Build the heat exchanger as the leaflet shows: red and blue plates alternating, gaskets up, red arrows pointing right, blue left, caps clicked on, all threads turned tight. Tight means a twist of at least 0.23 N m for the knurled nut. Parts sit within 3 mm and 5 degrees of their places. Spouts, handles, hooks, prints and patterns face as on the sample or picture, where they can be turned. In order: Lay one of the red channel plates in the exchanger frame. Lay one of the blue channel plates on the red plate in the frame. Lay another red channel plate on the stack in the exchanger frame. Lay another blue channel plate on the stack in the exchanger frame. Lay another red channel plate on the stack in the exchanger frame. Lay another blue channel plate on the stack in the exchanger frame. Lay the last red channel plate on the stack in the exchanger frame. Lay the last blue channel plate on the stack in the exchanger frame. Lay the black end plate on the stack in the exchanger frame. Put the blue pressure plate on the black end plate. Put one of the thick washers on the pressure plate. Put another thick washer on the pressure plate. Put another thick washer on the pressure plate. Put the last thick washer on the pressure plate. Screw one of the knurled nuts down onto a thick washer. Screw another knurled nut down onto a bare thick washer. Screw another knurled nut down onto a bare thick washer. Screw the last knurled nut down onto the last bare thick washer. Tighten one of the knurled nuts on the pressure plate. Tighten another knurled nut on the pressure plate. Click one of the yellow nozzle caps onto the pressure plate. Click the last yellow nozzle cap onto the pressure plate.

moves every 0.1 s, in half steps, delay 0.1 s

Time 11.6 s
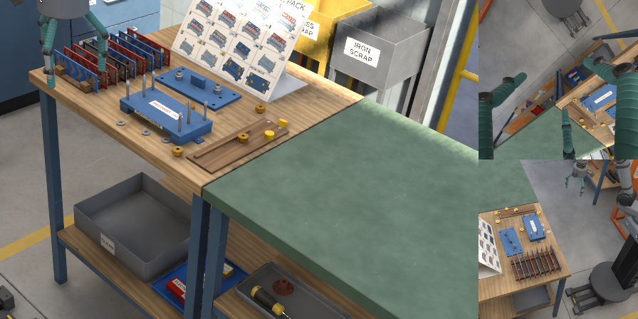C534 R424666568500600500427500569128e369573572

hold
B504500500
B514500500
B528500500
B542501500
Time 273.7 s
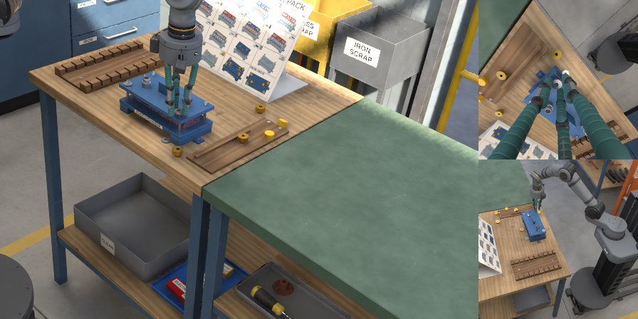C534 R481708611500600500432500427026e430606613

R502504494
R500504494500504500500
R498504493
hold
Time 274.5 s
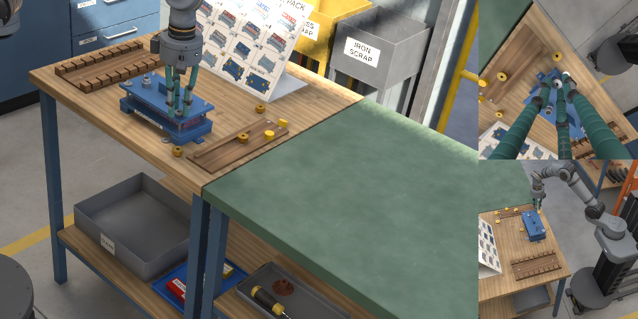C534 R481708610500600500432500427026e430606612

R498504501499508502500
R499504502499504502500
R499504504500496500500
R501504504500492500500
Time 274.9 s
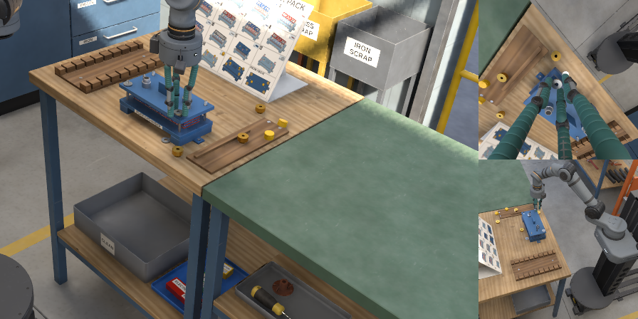C534 R481708610500600500430500428026e430606612

hold
R501504502500504500500
R501506502500508500500
R503504503
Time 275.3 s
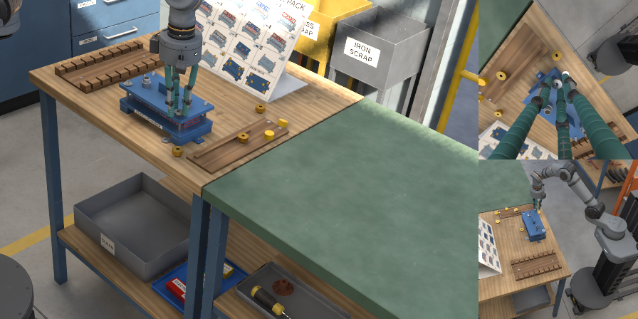C534 R481708610500600500433500426026e430606612

R504504501499498502500
R504504499500492500500
hold
R501504498500502500500
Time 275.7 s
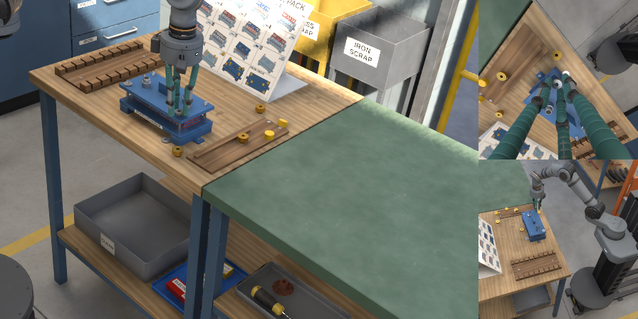C534 R482708610500600500432500426026e430606613

R501504496500506500500
R501504496500506500500
hold
R501504496
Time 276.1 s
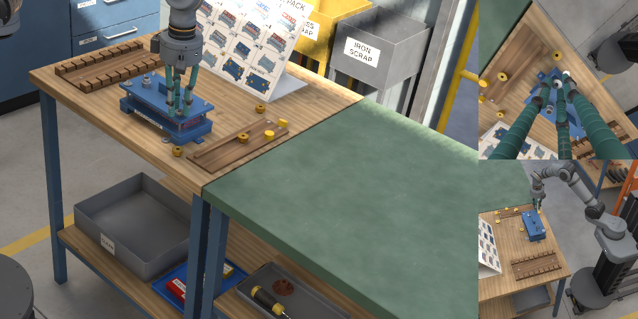C534 R482708610500600500431500428026e430606612

hold
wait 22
R501500498499498502500
R501498498499496502500
R503498503
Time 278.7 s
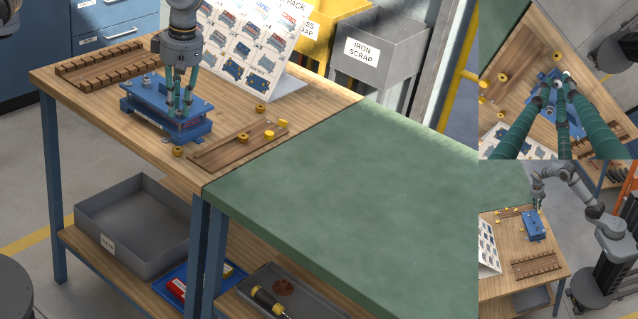C534 R482708610500600500431500428026e430606612

R505498510
hold
hold
hold
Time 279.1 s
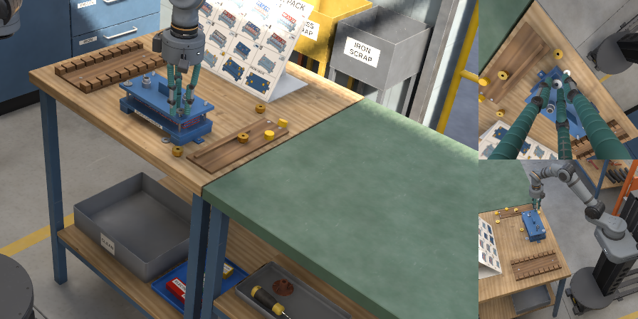C534 R482707611499600500432500427026e431607613

hold
hold
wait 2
R500502500
R500504500
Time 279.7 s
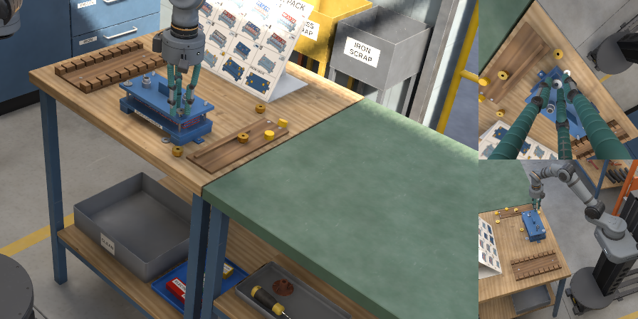C534 R482707611499600500432500427026e431607613

R500506500
R500508500
R500510500
R500510500
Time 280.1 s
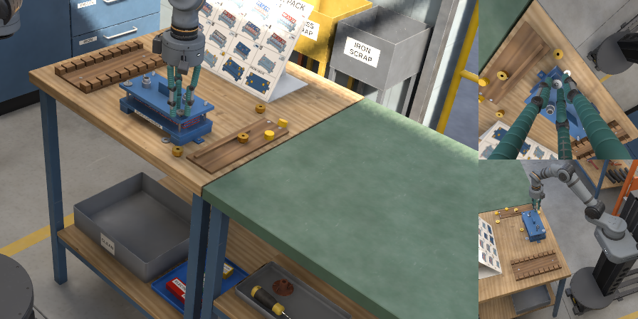C534 R482709611499600500432500427026e431607613

R500510500
R500510500
R500510500500500500510
R501506498498500499507
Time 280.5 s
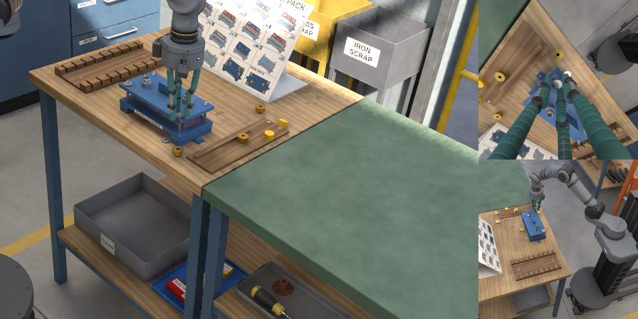C534 R482711611499600500432500427026e432608613

hold
hold
R502502501500500500500
hold
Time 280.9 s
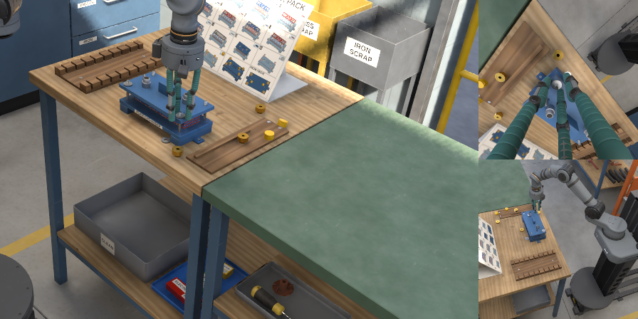C534 R482711611500600500432500427033e432608613

hold
hold
hold
hold
R501492502500502500500
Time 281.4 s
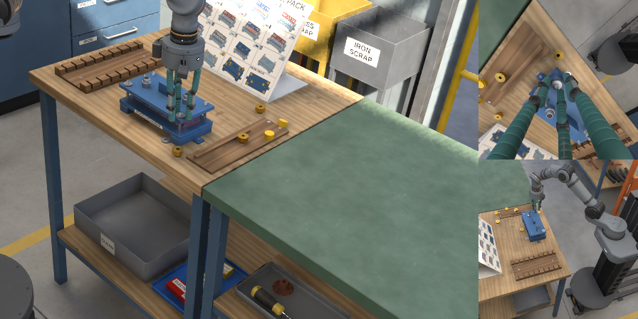C534 R483711611500600500432500427033e432608613

R499482502501504498500
R490472497503506497500
R478472491506508495500
R467486486506512495500
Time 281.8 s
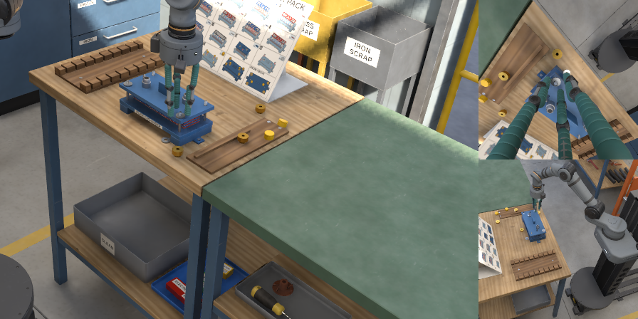C534 R481707611502600501429502429033e430606612

R461508484507514496467
R464536489508512494500
R473556494506512495500
R486558498505510497500
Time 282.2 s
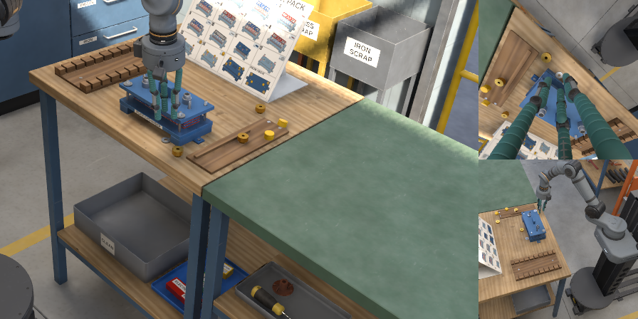C534 R474709608506600506424508436030e424600608

R499548502505506497500
R503530503502504499500
R501516502
hold
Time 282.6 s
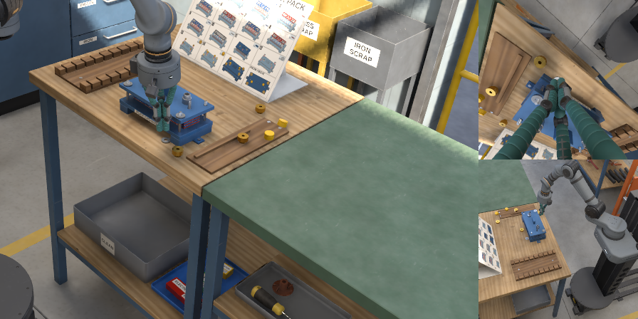C534 R473720608508599508420511441002e428604607

hold
R500500500
hold
hold
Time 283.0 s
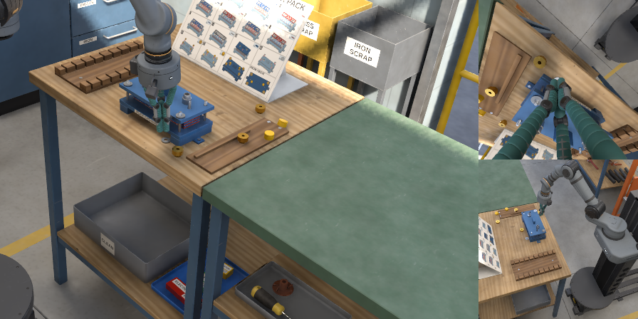C534 R473720608508599508420511441002e428604607

R500512500
R502526501
R504538501501500498500
R503542503
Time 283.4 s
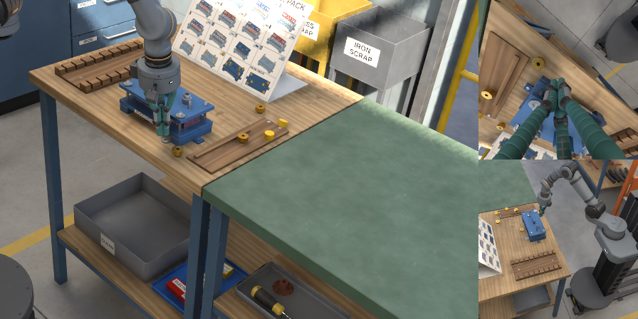C534 R473724608508599509420511441002e429606607

R503536503
R503526503
R501518502
R500512500
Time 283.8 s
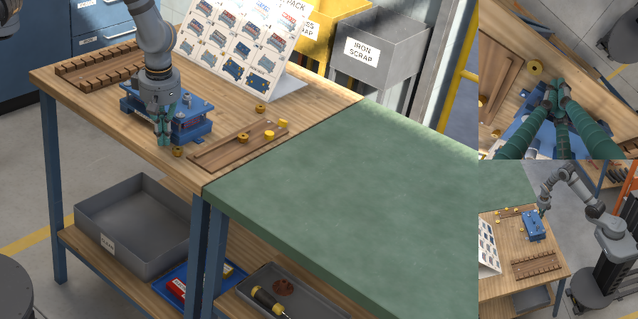C534 R474731609508599509420512441002e433611606

R495512496
R490512491
R482512482
R475512474
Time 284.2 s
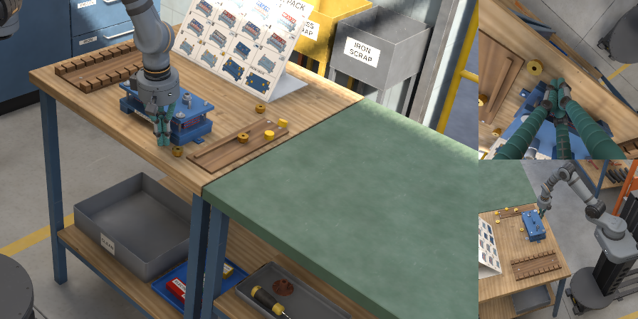C534 R473731608510599509421513441002e433611606

R475512474
R475510474
R476508476
R483504480
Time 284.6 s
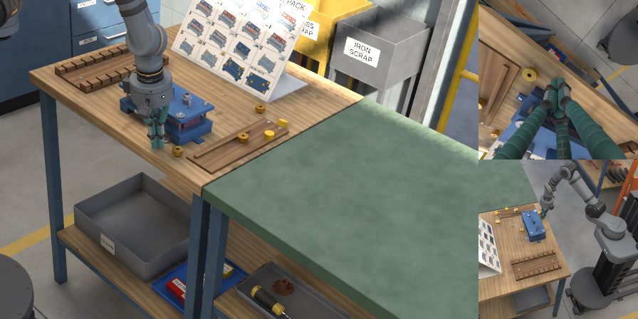C534 R470731605511599509421514440002e431609603

R491498489
R494492492
hold
hold
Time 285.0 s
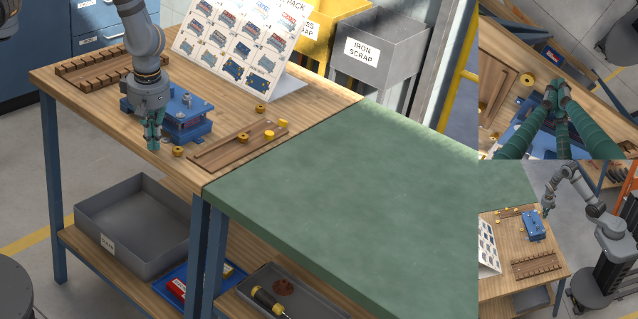C534 R468730602509599509420512441002e431608601

hold
hold
R498486499501510502500
R499470498501522502500
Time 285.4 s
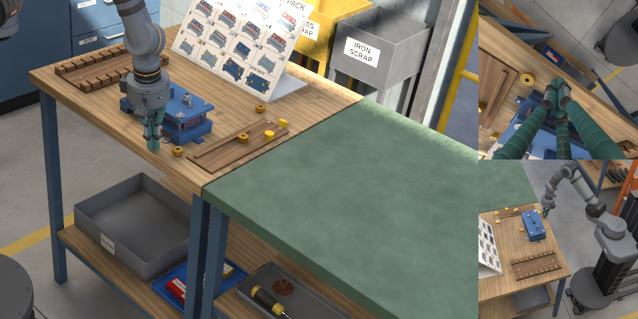C534 R468730602509599509420512441002e430608601

R495448496501542504500
R493428494502560509500
R492412491501574511500
R492404491501582511500
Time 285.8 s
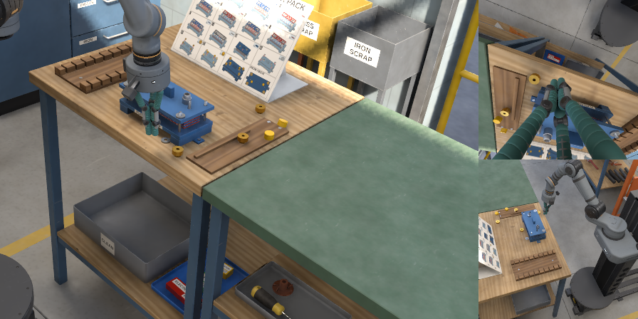C534 R467717601507599507404509474002e425601603

R493416494502586509500
R496442499500586508500
R504490507499586510500
R513538519498586508536
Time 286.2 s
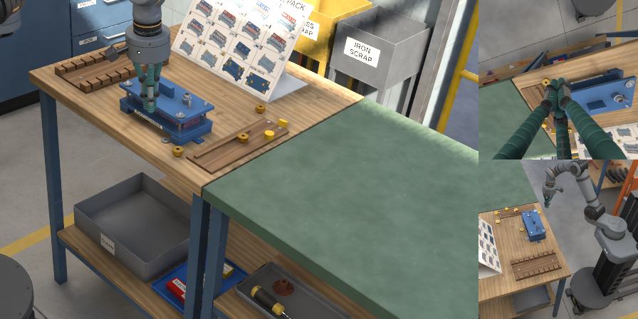C534 R466701600505600504407503538002e416594607

R520580525498582506500
R519598529496578505500
R514592523497566503500
R509572517498550499500
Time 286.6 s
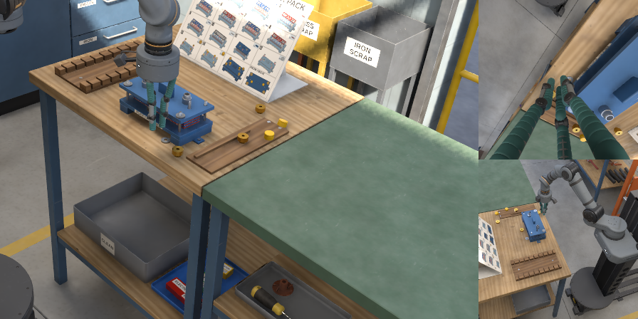C534 R469719606500600501445499584020e426603612

R504544507498530499500
R503520503498512499500
R502508501501504498500
hold
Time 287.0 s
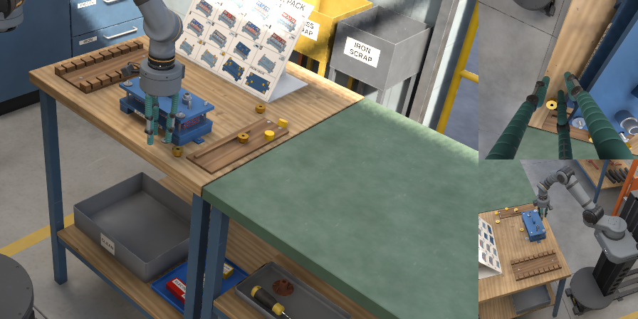C534 R470727607499600500463500593038e432610614

hold
hold
hold
R500488500
R500476500
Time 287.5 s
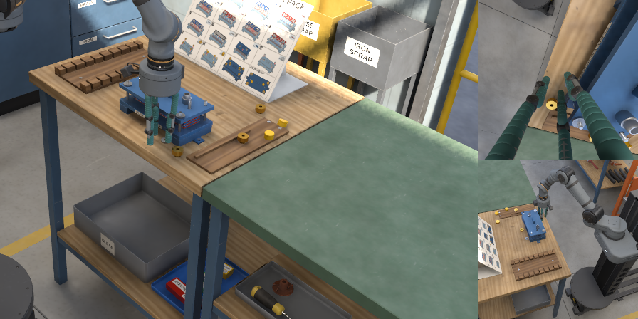C534 R470727607500600500463500593038e431610614

R500462500
R500452500
R501446498
R501448498499500502537
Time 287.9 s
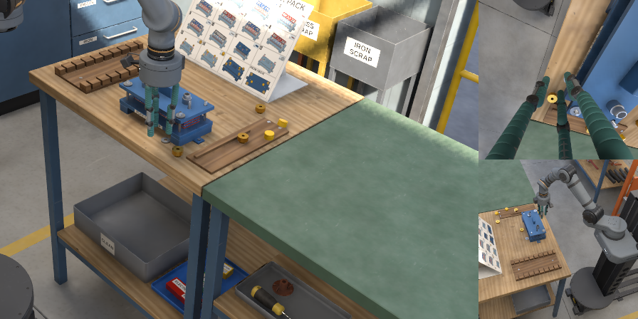C534 R470721607500600500463500593038e428606615

R500458500
R500470500500500500500
R500482500
R500490500
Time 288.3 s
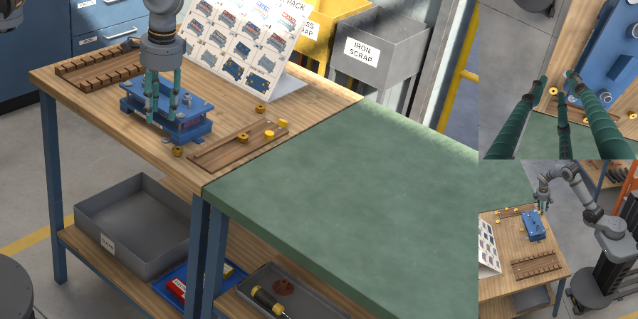C534 R470710607500600500463500593053e424601615

hold
hold
hold
hold
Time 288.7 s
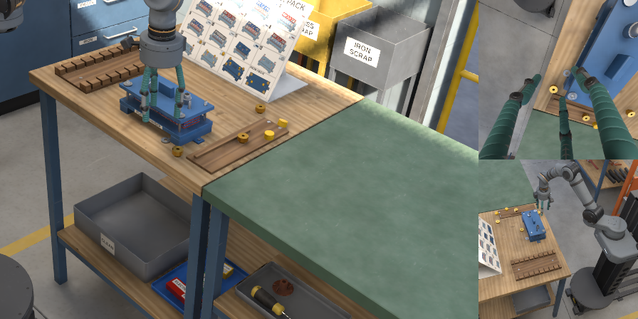C534 R470708607500600500463500593075e424600615

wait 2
R502502501500502500460
R502506501502502499460
R504508501503502497460
R504510499503504497460
R504512501504504495460
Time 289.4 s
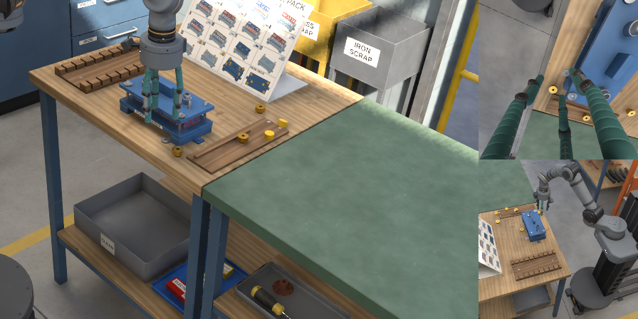C534 R471710607501600501464499593059e424601615

R504514501506504495460
R506512502506504495460
R506512500503504497467
R504514501503504497500
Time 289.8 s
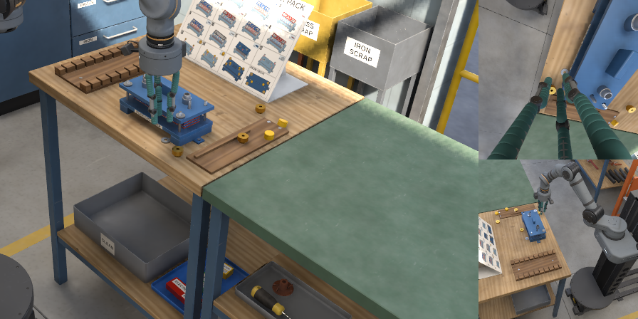C534 R472712608504600505467497594024e425602613

R503518503506504495500
R503522503506504495500
R504522501503504497500
R504520501
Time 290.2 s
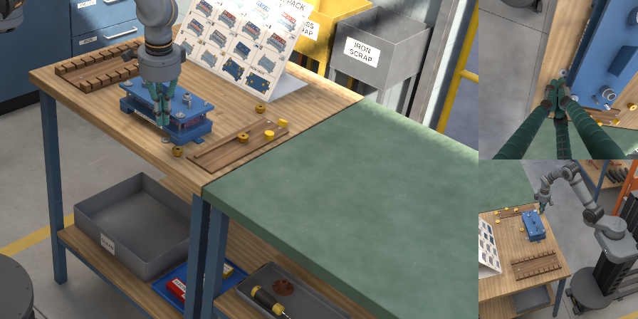C534 R473716608507599508470495595002e426603612

R501516502
R501510502
hold
R500502500
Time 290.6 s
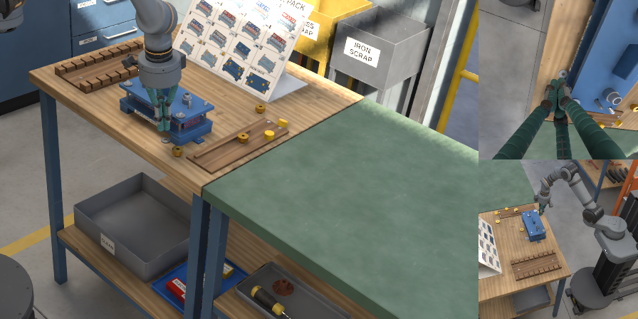C534 R473720608508599508471495595002e427605612

hold
R500500500
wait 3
R502512501502500499500
R504526501
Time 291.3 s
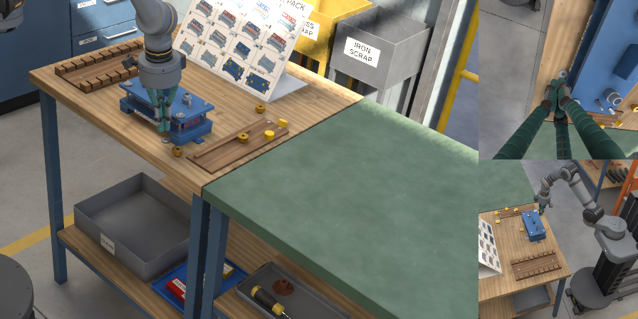C534 R473720608508599508471495595002e427605612

R504538501
R505542504
R503538505
R501528502
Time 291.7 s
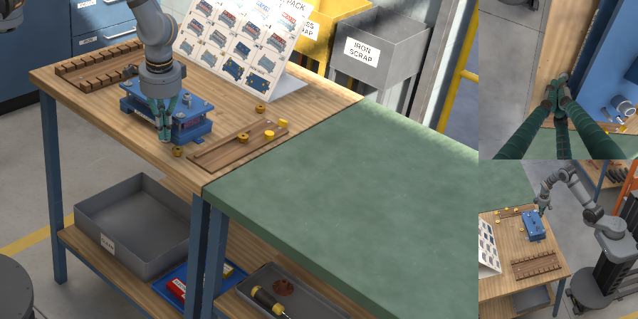C534 R474728609508599509470494595002e431610611

R502520501
R500514500
R497514497
R492514491
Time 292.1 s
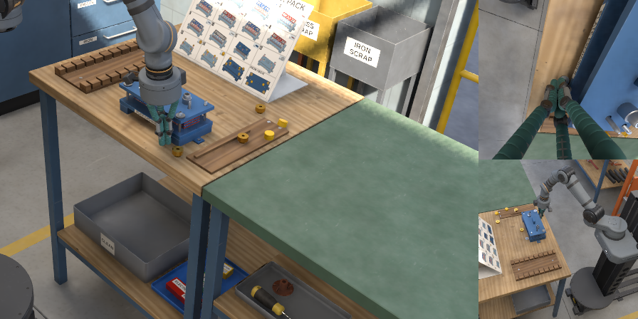C534 R474731609509599510470493595002e433613610

R484514483
R476514476
R473514473
R478512477
